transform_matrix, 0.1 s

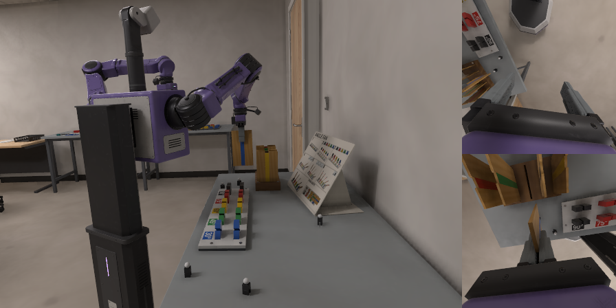R 563 -131 241, 1 -1 -100, -88 -48 -1, 9. L 387 177 407, 0 0 -100, 0 100 0, 94. Base. Camera -780 -947 472, 82 54 -19, 54 -84 -5
right matrix: 0.483 -0.876 0.010 0.563 -0.876 -0.483 -0.008 -0.131 0.012 -0.005 -1.000 0.241; gripper: 0.009
left matrix: -1.000 -0.002 0.000 0.387 -0.002 1.000 -0.001 0.177 0.000 -0.001 -1.000 0.407; gripper: 0.094
base: 0.000 0.000 0.000

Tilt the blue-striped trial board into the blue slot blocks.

right matrix: 0.482 -0.876 0.004 0.504 -0.876 -0.482 -0.003 -0.133 0.004 -0.002 -1.000 0.235; gripper: 0.000
left matrix: -1.000 -0.002 0.001 0.387 -0.002 1.000 0.000 0.175 -0.001 0.000 -1.000 0.408
